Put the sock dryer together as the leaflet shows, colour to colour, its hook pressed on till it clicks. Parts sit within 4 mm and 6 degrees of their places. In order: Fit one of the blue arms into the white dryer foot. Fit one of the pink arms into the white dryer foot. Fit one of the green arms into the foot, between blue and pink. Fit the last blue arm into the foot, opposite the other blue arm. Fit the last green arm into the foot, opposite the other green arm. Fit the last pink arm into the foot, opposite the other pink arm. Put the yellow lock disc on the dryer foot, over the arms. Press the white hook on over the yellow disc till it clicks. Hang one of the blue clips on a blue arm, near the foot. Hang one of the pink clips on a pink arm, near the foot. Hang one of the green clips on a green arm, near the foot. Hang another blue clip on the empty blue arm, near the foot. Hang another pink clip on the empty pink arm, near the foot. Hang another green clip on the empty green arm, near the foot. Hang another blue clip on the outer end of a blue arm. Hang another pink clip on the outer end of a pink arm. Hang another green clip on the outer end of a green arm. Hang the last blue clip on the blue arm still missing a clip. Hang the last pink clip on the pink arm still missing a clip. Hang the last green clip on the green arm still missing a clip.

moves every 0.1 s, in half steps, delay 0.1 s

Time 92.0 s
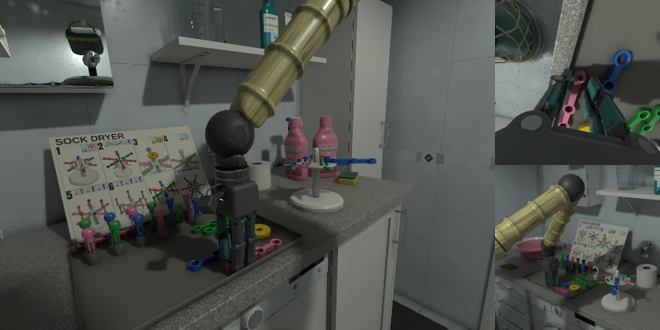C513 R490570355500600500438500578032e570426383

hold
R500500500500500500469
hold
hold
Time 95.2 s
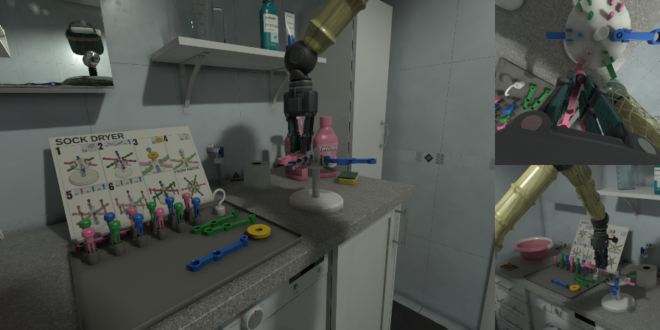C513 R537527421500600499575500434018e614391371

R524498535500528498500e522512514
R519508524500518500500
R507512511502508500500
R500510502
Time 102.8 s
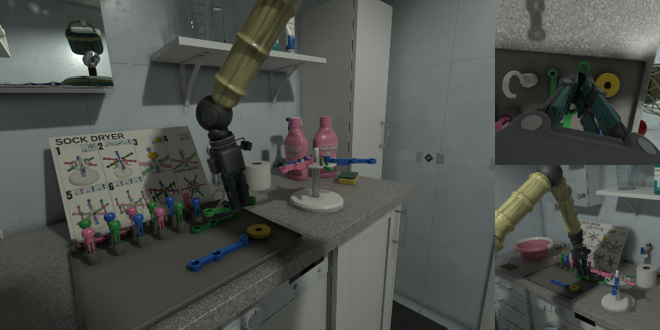C513 R492553401520598510545500411011e556408363

R546392513500482500500
R562400517500472498500
R579416523500458498500
R594434527500444498500
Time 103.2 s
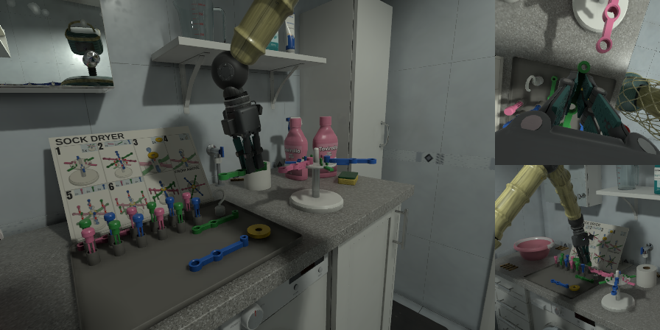C513 R505531404517598515563501423011e576392361

R604452528500432498500
R606468530500426498500
R604482528500426498500
R600490526500430498500
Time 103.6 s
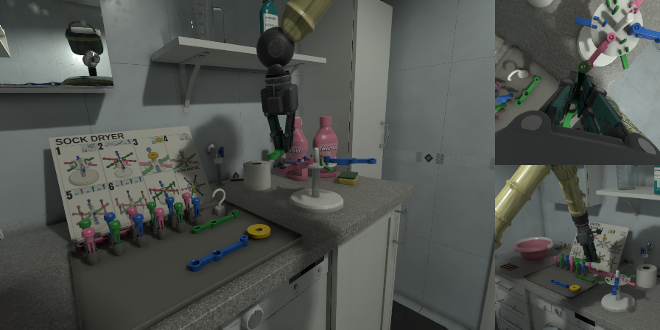C513 R528523410507598521594500467011e607387366

R594496525500438498500
R583500522500450500500
R573508519500462500500
R558514515500472498500
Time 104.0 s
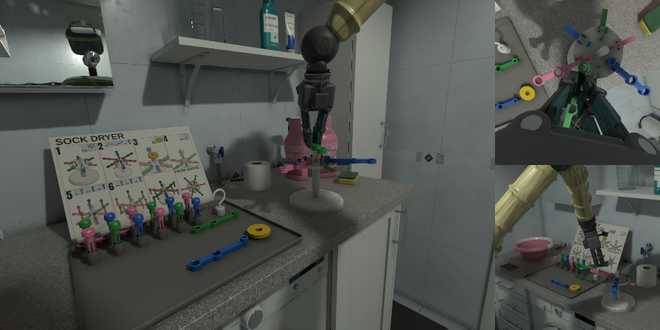C513 R547524415498598522600501506011e635391370

R544520511502480498500
R529526507502488500500
R517524504500494500500e503506506
R506518501e493502505
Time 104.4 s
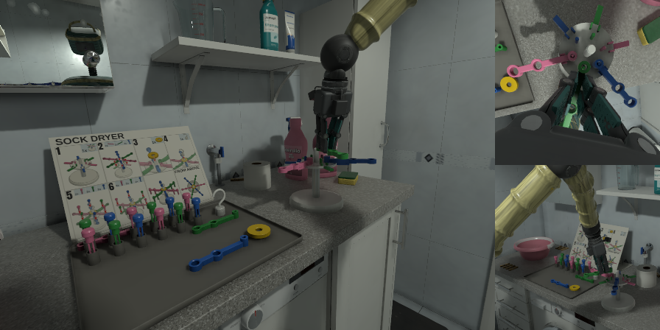C513 R554529417496598522599501517011e642394372

R500510500e493502505
R498506498e494502503
R500502498e498502500
hold
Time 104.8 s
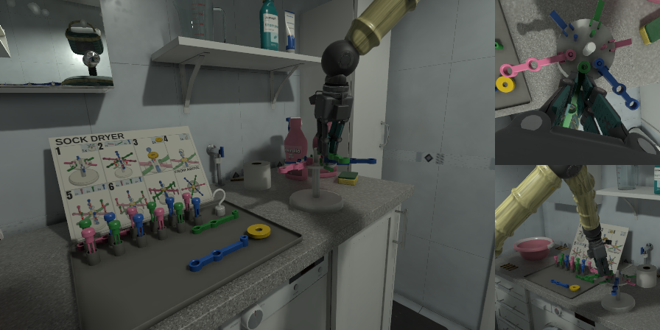C513 R555531418496598522599500517011e641394373

hold
hold
R500506500
R502514500502500498500
R502520500
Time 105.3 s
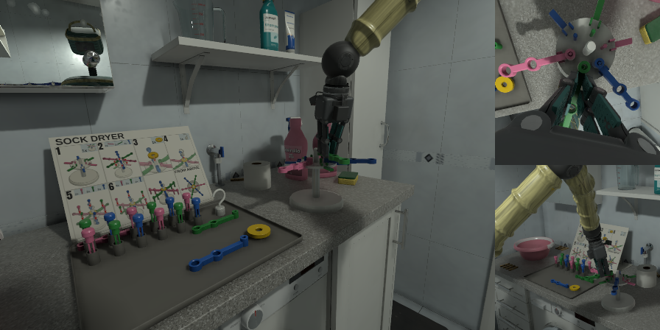C513 R555532418497597522599500517011e640395373

R500522498
R498522498
R500520498
R500514498
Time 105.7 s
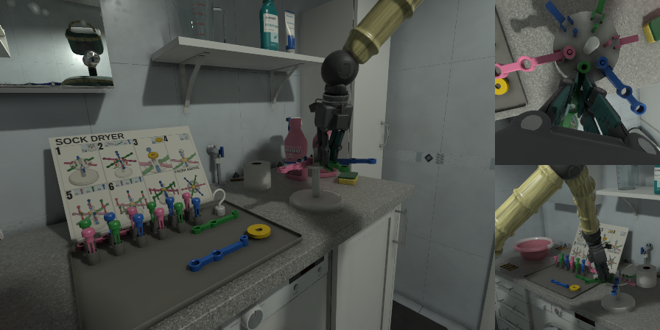C513 R555537418497597522599499517011e637396375

R500508498
R500504500
hold
hold
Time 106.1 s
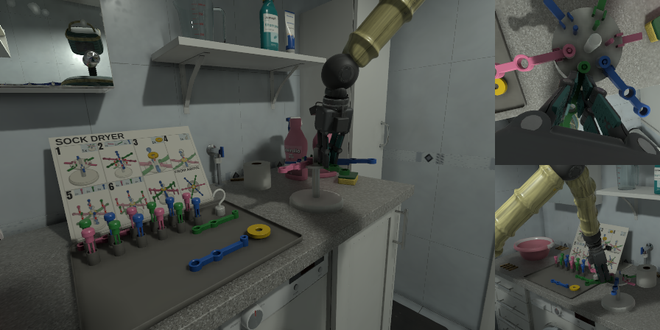C513 R555538418497597522599499517011e636397375

R500502500500500500510
R500502500500500500507
hold
hold
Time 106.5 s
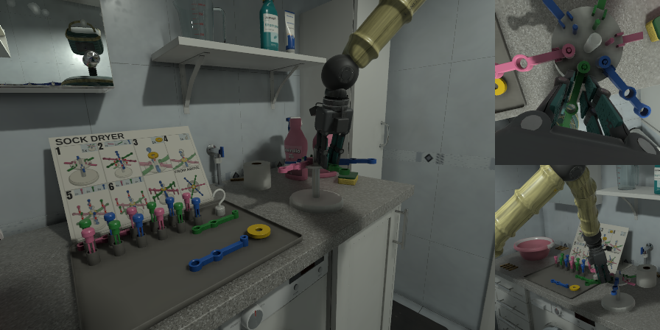C513 R555539418497598522599500517020e636397376

R500490498
R498472498
R487460490500504500500
R467462476500510500500
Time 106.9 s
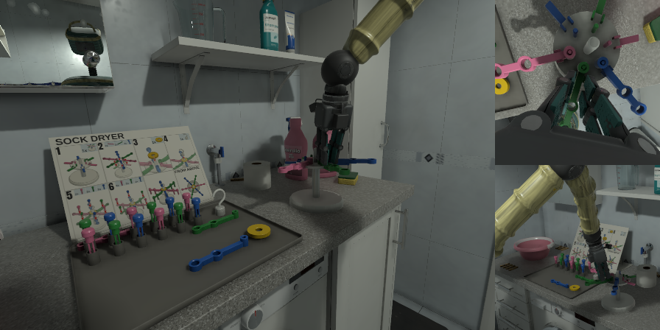C513 R554534417497598522599500516019e638395374

R441474459500518500506
R416490442500530500500
R401506431500540500500
R397514428500546500500
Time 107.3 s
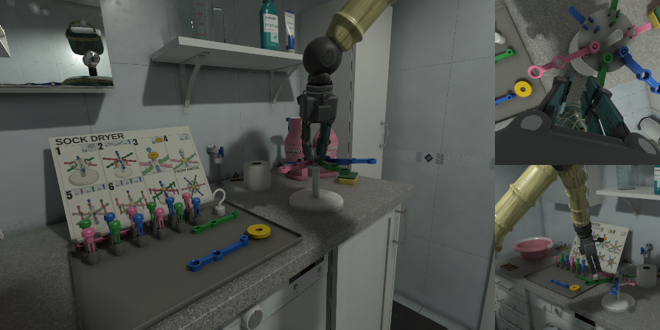C513 R537531406502597523600500494025e616388369

R399520430500550500500
R401524429500554502500e354498459
R401530429498554502500e360508458
R401532431498552502500
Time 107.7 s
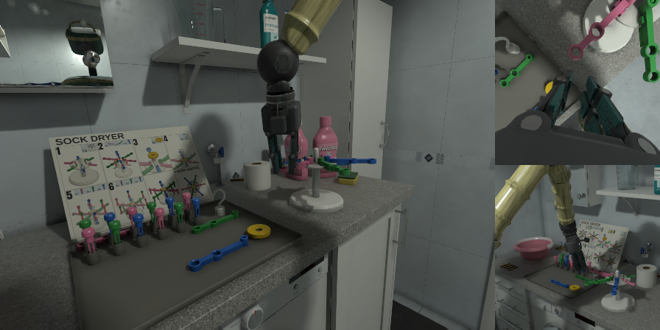C513 R515536390511597520590500455025e584388360

R401538433500550502500
R406544435500544502500
R414554440500536502500
R425562447500528502500
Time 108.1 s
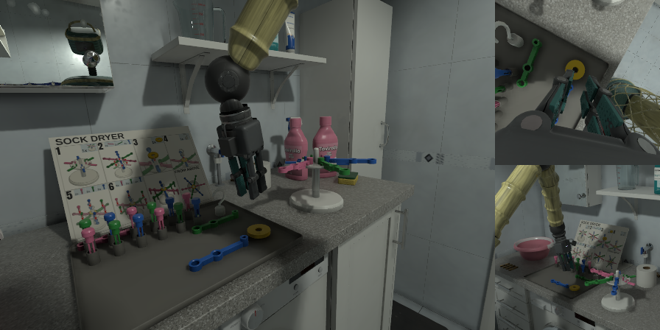C513 R494546376517597516569500428025e558396352

R441566459498520502500
R463562476498510502500
R482552488500504502500
R496534497
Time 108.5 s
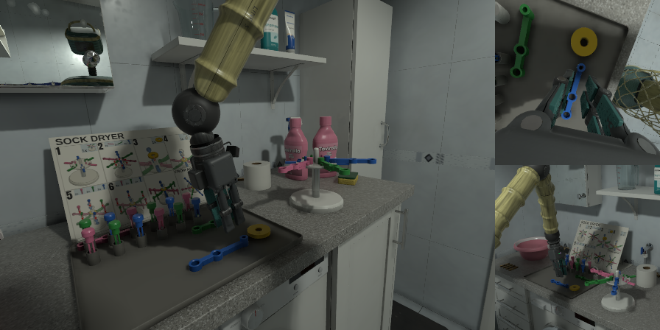C513 R485560370518597514561500421025e544406350

R498518498500500500500
R500510500
hold
hold
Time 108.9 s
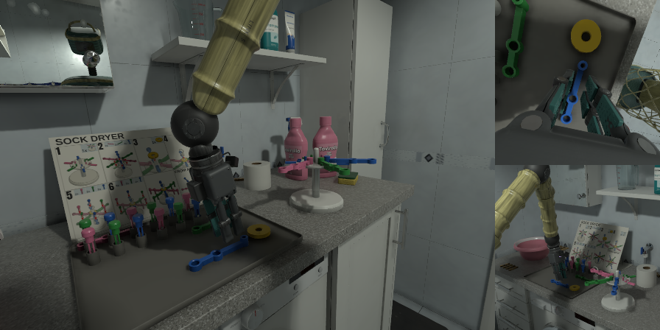C513 R485563370518597514561500421025e543408351

hold
hold
R500500500
R500502500
R502502502
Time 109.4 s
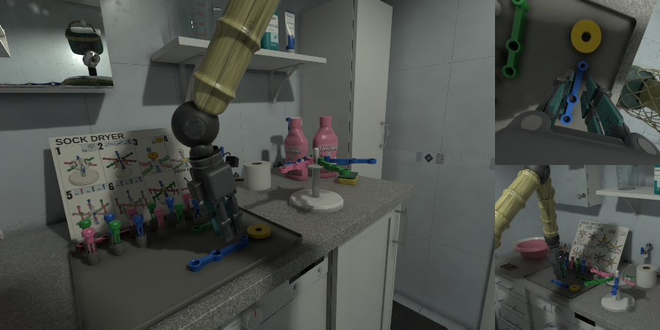C513 R485563370518597514561500421025e543408351

hold
hold
hold
R502512500
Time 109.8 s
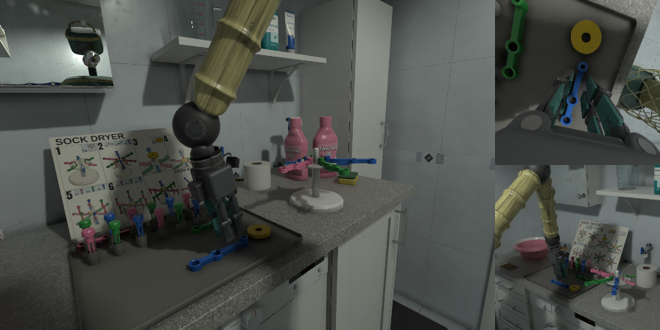C513 R485563370518597514561500421025e543408351

R504522500
R504528500
R500526500
R500522498
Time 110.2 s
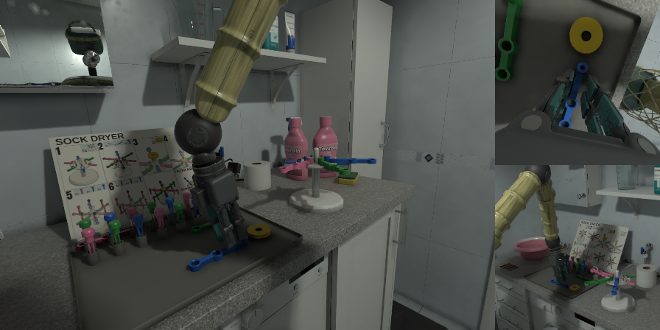C513 R486568370518597514561500421025e540412351

R500516498
R500510500
R500508500
hold
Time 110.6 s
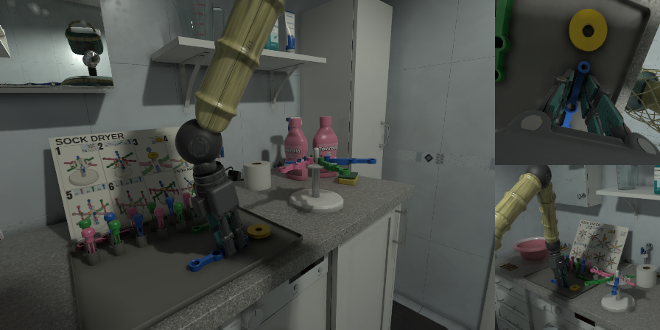C513 R486571370518597514561500421025e539414352

hold
R500498500500500500476
hold
hold
hold
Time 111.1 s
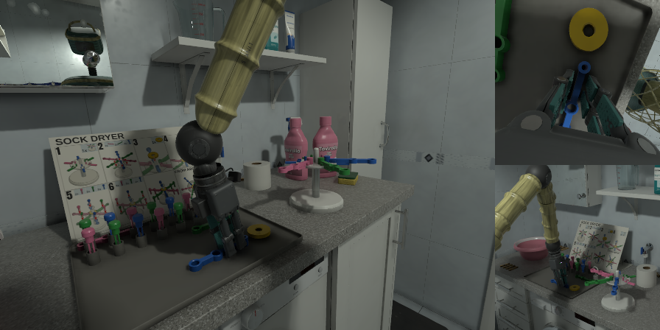C513 R486572370518597514561500421025e539414352

hold
hold
hold
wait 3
R500480500
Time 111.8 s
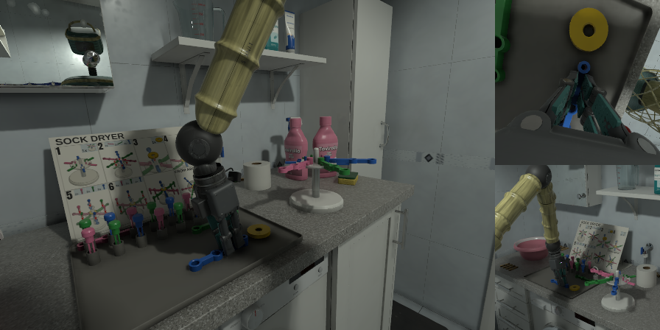C513 R486572370518597514561500421011e539414352

R502458502
R509428511500502500500
R517408522500506500500
R527400541500512500500e571440508
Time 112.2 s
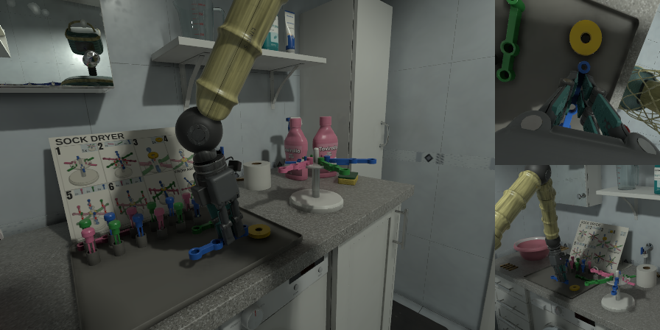C513 R487560372518597514561500420011e548404352

R542404561500520500500e578446513
R551414576498528500500e579456523
R559424586498534498500e576468527
R564438593500540498500
